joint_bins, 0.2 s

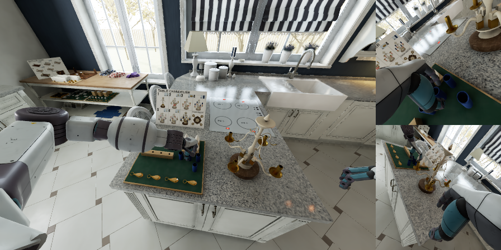R joints 118 108 -111 119 103 -57 -33, 426 -523 244, 0 0 -100, 77 64 0, 69, tips 22 13 154, 30 103 155, 6 102 155. L joints 85 50 -104 118 33 -56 71, 597 108 64, 0 0 -100, -95 31 0, 40, tips 21 -28 153, 30 -88 155, 6 -88 155. Torso joints 556. Base. Head 13 40. Camera 128 19 697, 75 17 -64, 22 -98 0

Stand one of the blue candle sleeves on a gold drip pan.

128 128 128 128 128 128 128 149 128 128 128 128 128 128 128 128 128 128 128 128 128 128 128 128 69 128 123 128 129 132 128 128 133 128 128 128 128 128 128 128
